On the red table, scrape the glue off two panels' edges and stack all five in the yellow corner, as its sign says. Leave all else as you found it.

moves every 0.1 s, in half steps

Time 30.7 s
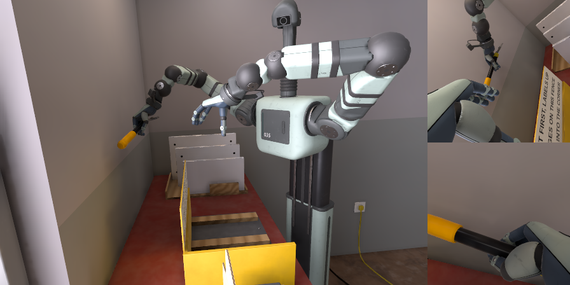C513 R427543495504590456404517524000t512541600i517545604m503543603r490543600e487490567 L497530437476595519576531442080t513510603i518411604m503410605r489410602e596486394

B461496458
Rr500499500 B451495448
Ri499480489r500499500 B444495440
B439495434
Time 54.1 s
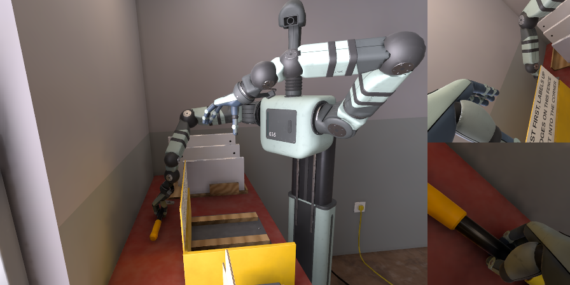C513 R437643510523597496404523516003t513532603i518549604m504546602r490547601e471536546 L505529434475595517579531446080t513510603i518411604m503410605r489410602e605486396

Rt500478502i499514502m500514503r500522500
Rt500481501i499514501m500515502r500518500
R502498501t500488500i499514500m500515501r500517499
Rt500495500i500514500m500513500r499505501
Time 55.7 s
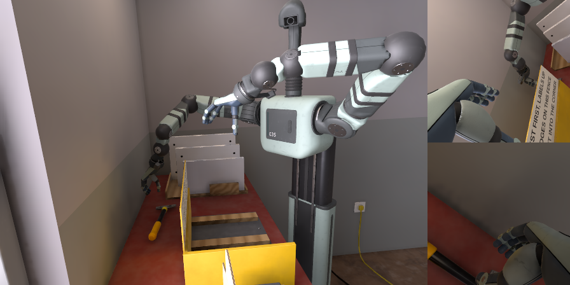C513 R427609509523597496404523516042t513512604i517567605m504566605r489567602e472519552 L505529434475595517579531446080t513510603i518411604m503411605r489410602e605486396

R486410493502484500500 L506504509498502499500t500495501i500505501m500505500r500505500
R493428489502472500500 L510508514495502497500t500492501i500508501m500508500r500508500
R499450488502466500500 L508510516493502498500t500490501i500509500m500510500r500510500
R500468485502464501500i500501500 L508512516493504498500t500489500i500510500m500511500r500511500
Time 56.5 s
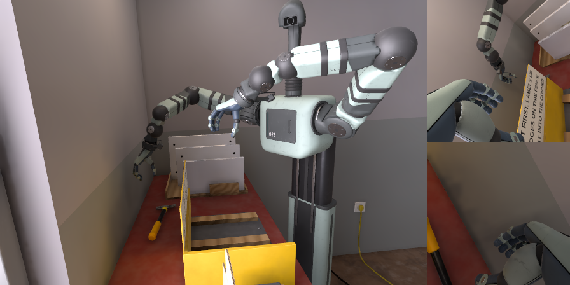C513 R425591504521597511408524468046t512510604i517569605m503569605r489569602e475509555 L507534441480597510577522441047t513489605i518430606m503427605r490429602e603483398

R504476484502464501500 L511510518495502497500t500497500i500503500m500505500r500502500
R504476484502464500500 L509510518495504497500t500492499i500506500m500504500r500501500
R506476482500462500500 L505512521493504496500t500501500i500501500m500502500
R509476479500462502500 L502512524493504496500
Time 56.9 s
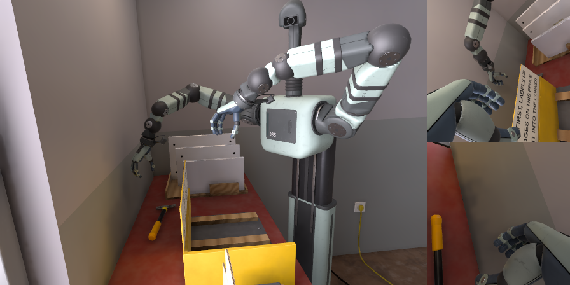C513 R425586500517597518421524444046t512510604i517569605m503569605r489569602e476506555 L508537445483598506576517438041t513486605i518434606m504431605r490431602e600481401

R511476477502464501500 L501512529495504497500
R514478474502464501500 L500512531495502497500
R515476469500464502500e498496484 L498512532493502498500
R517476469500462502500 L498512533493504498500
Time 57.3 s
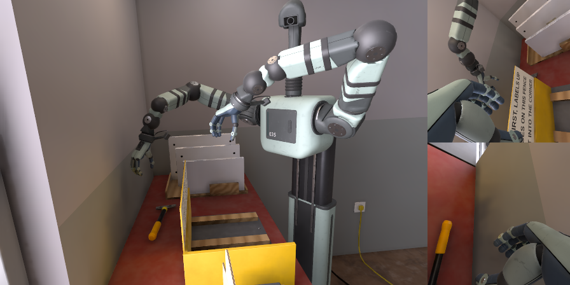C513 R427581494510597523439524425046t512510604i517569605m503569605r489569602e477504553 L507540452486599502575512435045t513490605i518432605m503431605r490431602e595478404

R517476469502462501500 L496512534493504498500
R517476469502464501500 L496512534493502498500
R517476469500464502500 L496512534495502497500
R517476469500462502500 L496512534495504497500
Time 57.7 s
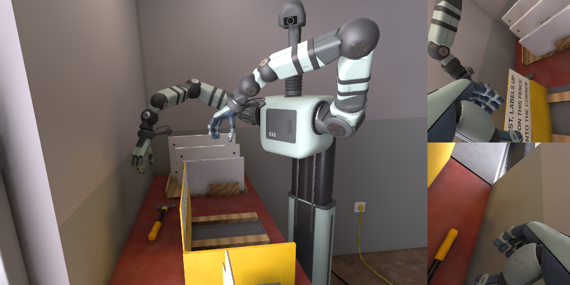C513 R430576487502597526462525411046t512510604i517569605m503569605r489569602e477501549 L506543460488599498574508433045t513490605i518432605m503431605r490431602e589475410

R517478469502464501500 L496510534493504498500
R519478468502464501500 L496510534493502498500
R521476470500462502500 L494512534493502498500
R524476471500462502500 L492512533495504497500
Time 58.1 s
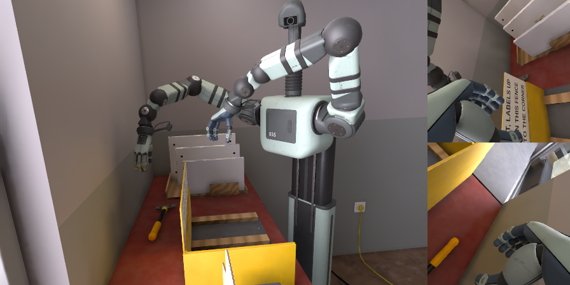C513 R433572480494596527489526404046t512510604i517569605m503569605r489569602e478498543 L504545467490599493572502431045t513490605i518432605m503431605r490431602e583473416

R526476471500464502500 L488512534495504497500
R528476472500464502500 L486512533493504498500
R530476474500462502500 L483512529493504498500
R535476475500462502500 L481512530493502498500e462508528
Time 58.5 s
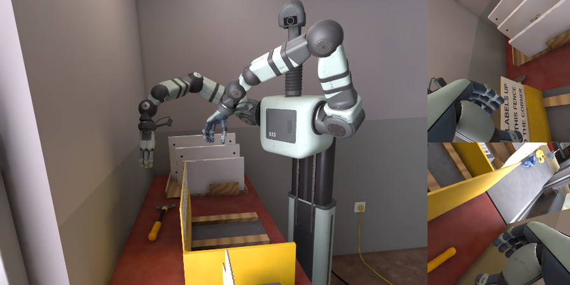C513 R438567474485596524516526405046t512510604i517569605m503569605r489569602e480495539 L500548474492599489570497429045t513490605i518432605m503431605r490431602e575472423

R537476474499464502500 L479512530493502498500e460510531
R537478476499464502500 L479512530495504497500
R537476474500462502500 L477510531496504499500
R535478475500464502500 L476510529494504500500
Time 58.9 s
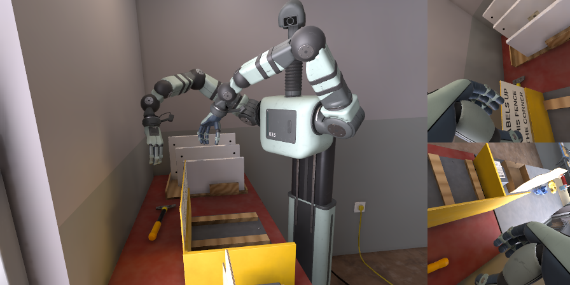C513 R445562468478596519541526413046t512510604i517569605m503569605r489569602e482491535 L494551481494599485568493427045t513490605i518432605m503431605r490431602e568474431

R535476475501464504500 L478512528493502498500
R537476476499462504500 L479514530493502498500
R537476476499462502500e508492475 L479512530493504498500
R535478477500464502500 L478510528494504500500
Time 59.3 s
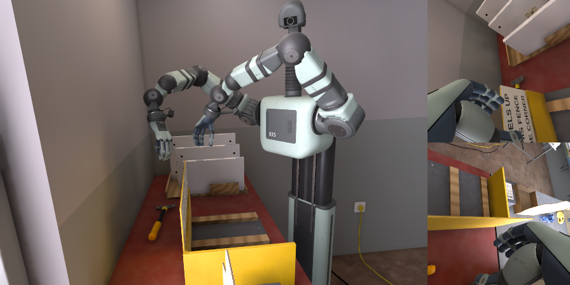C513 R452557463472595511564527428046t512510604i517569605m503569605r489569602e485488531 L488553487496598479566487426045t513490605i518432605m503431605r490431602e561476440

R529482478500470502500 L481510523496502499500
R525486483500478500500 L486508518496502499500
R515490492500488500500
R506496499
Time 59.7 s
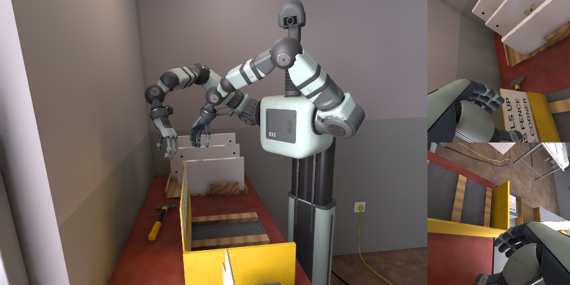C513 R456555460470595507573528437046t512510604i517569605m503569605r489569602e487486527 L485555490496597477565485426045t513490605i518432605m503431605r490431602e557478446

L504498501
hold
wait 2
L503498497
R506498499 L505498495
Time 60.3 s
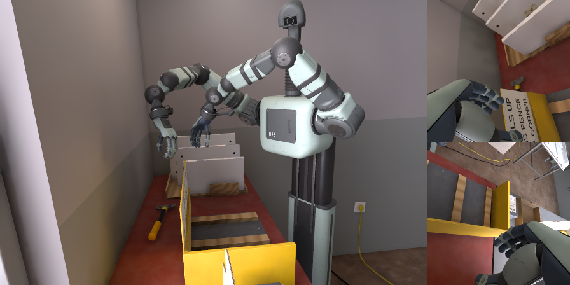C513 R456555460470595507573528437046t512510604i517569605m503569605r489569602e487486527 L485555490496597477565485426045t513490605i518432605m503431605r490431602e558478446

hold
hold
R504500501 L504498499
hold
hold
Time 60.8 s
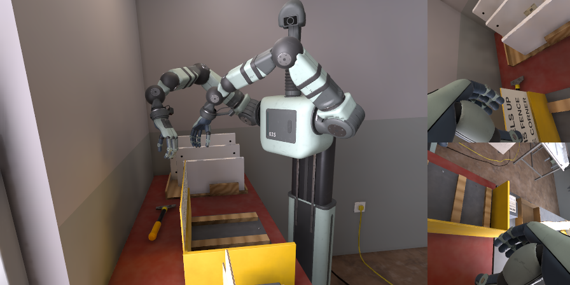C513 R456555460470595507573528437046t512510604i517569605m503569605r489569602e487486527 L486555490496597477565485426045t513490605i518432605m503431605r490431602e558477445

Re506494492
Re514486490
Re518482489
Re517484487
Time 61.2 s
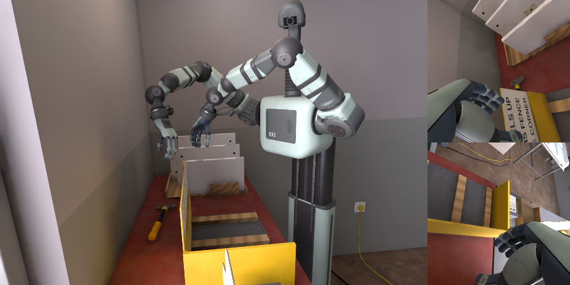C513 R456555460470595507573528437046t512510604i517569605m503569605r489569602e490483526 L486555490496597477565485426045t513490605i518432605m503431605r490431602e558478445

Re515488486
Re513490484
Re512492482
Re512494481
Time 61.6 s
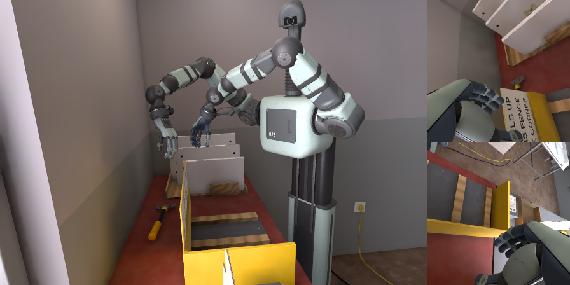C513 R456555460470595507573527437046t512510604i517569605m503569605r489569602e494479524 L486555490496597477565485426045t513490605i518432605m503431605r490431602e558477445

hold
R502498500500498502500
hold
R504498501500500500500
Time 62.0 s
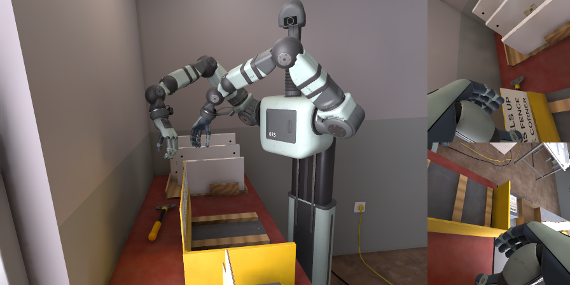C513 R456555460469595507573528438046t512510604i517569605m503569605r489569602e495479523 L486555490496597477565485426045t513490605i518432605m503431605r490431602e558478445

R504498501
hold
B499496494
B497489483
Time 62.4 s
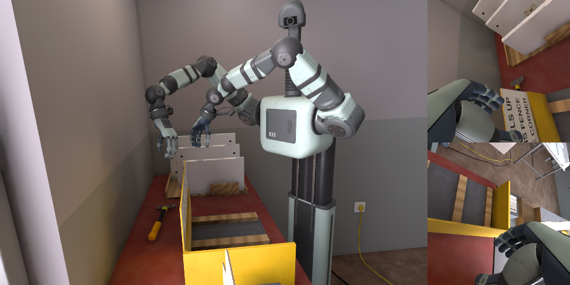C513 R456555461470595507573528437046t512510604i517569605m503569605r489569602e495479524 L485555490496597477565485425045t513490605i518432605m503431605r490431602e557478446

B495481471
B493473460
B490467449
B488461440
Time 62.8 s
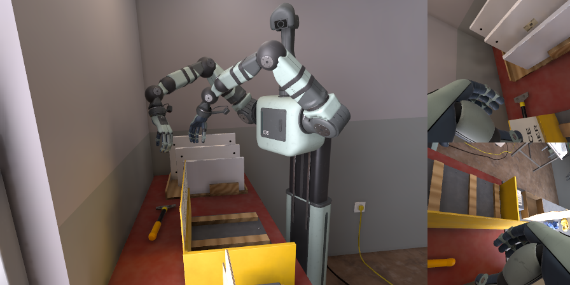C513 R447555487471595511565528429046t512510604i517569605m503569605r489569602e494479546 L480555513493597478556486418045t513490605i518432605m503431605r490431602e546478461

B487457434
B485453428
B484452425
B484451424
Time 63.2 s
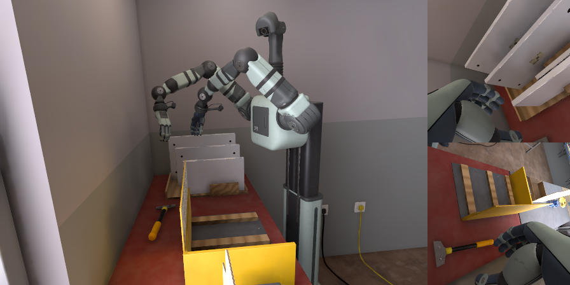C513 R440555539474595516548528417046t512510604i517569605m503569605r489569602e498479585 L478555557488597480537485408045t513490605i518432605m503431605r490431602e532477492

B484451424
B485453427
B486456431
B488460438
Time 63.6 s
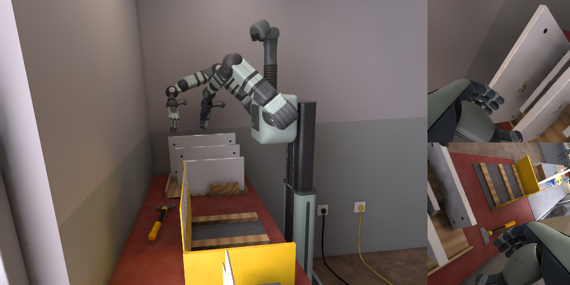C513 R445555593478595521529527408046t512510604i517569605m503569605r489569602e511479625 L486555603484597482516485402045t513490605i518432605m503431605r490431602e523477526

B490465445
B492471455
B494478466
B496485478
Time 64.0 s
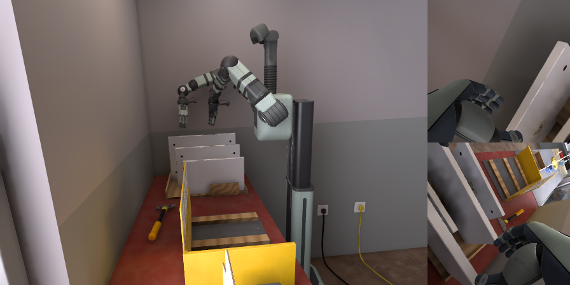C513 R454555625481595524515527405046t512510604i517569605m503569605r489569602e524479647 L496555629482597485502485401045t513490605i518432605m503431605r490431602e522477548

B498494490
hold
hold
hold
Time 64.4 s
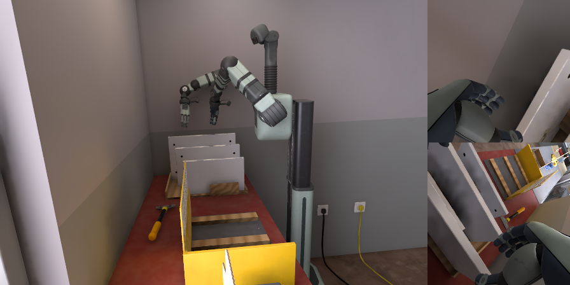C513 R455555628482595525514528405046t512510604i517569605m503569605r489569602e526479650 L497555631482597486500485401045t513490605i518432605m503431605r490431602e522477550

hold
hold
hold
hold
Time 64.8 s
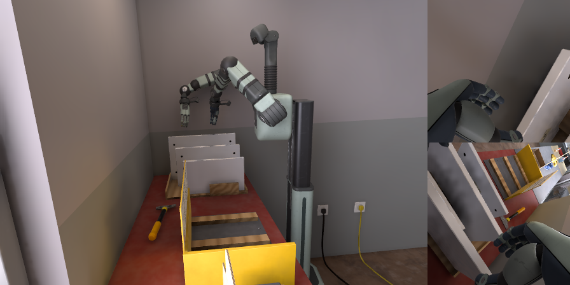C513 R455555629482595525514527405046t512510604i517569605m503569605r489569602e526479650 L497555632482597485500485401045t513490605i518432605m503431605r490431602e522478551

hold
hold
hold
R504502499
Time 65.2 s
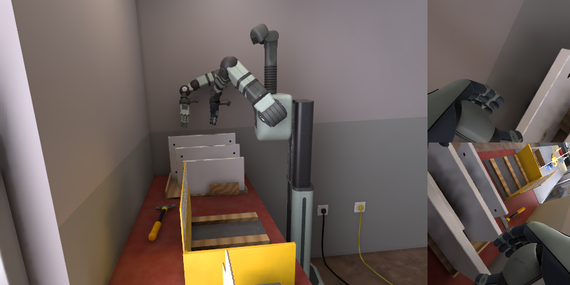C513 R455555628482595525514528405046t512510604i517569605m503569605r489569602e526479650 L497555631482597486500485401045t513490605i518432605m503431605r490431602e522477551

R504512499500498502500e492504494
R505524495499498502500e490504484
R508530490497498503500e488504478
R510526489e489504482
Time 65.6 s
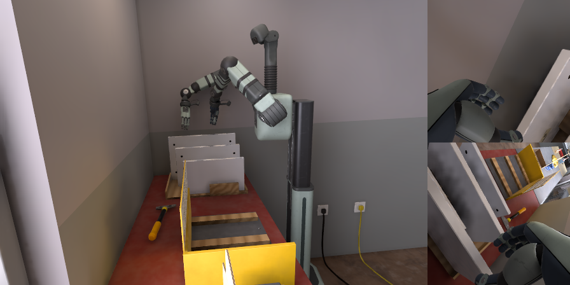C513 R456560628480595524514527405046t512510604i517569605m503569605r489569602e525479647 L497555632482597485500485401045t513490605i518432605m503431605r490431602e522478551

R508514492498498500500e491504490
R505504497
hold
hold
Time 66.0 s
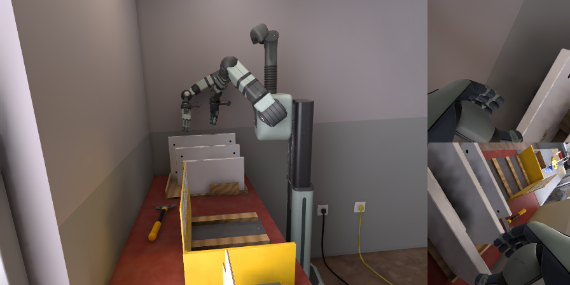C513 R456562627480595522515526405046t512510604i517569605m503569605r489569602e524479646 L497555632482597485500485401045t513490605i518432605m503431605r490431602e522477551

hold
R503512497t500503500i500498500m500497500r500498500 L509522494t500498500i500502500m500503500r500502500
R505526497t500505500m500499500r500497500 L514546490502498500500t500496500m500501500r500503500
R505536497500502498500t501514498i500493499m500496499 L514558490501498498500t501486498i500508499m500504499
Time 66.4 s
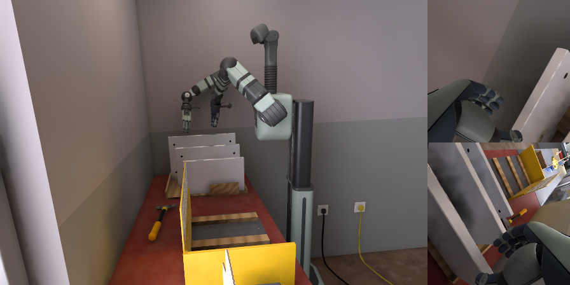C513 R457564627480595522515526405042t513512604i517567605m503567605r489568602e523480646 L498560631482597486501486401042t513488605i518433606m504433605r490432602e521479551

R503542497t500501500i500499500m500499500 L511558493t500499500i500501500m500502500
R502548500500500500500i501500500m500499500 L505556497502500500500m500501500
R502550500i500502500 L505554497
R503546497 L503548497
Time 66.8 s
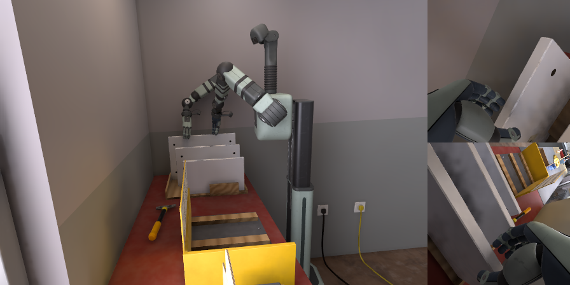C513 R457575627481596522515525404039t512514604i518566605m503566605r489566602e519484646 L500573631483598486501486401039t513486605i518435605m504434605r490433602e517484554

R503540495 L503540497
R503524497 L503522497
hold
hold
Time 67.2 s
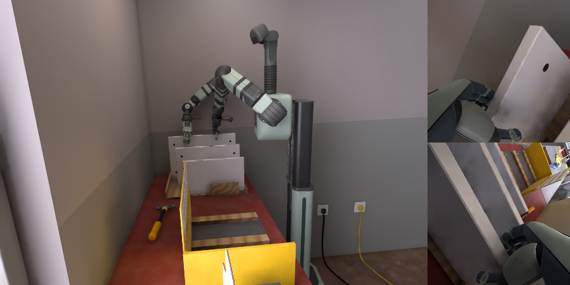C513 R457581627481596522515525404040t512513604i517566605m503566605r489566602e517486645 L499578631483598486501486401039t513487605i518434605m504434605r490434602e516487556

R503498497 L503498497
Rt500502500i500499500m500498500r500498500 Lt500498500i500502500m500502500r500502500
Rt500505500i500495500m500495500r500495500 Lt500495500i500505500m500505500r500505500
Rm500495500 Lt500495500i500505500r500505500
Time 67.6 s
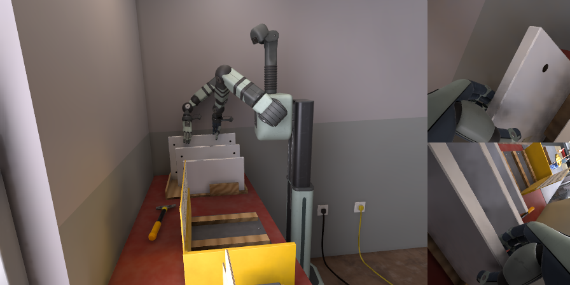C513 R457581627480596522515525404036t512515604i517565605m504564605r489564602e517486645 L500578630483598486501486401036t513485605i518436606m504436605r490435602e516487556

Rt500504500m500495500r500495500 Lt500495500i500506500m500505500r500505500
Rt500503500i500496500m500495500r500495500 Lt500495500i500506500m500505500r500505500
Rt500503500i500496500m500495500r500495500 Lt500495500i500506500m500505500r500505500
Rt500503500i500496500m500495500r500495500 Lt500495500i500500499m500505500r500505500
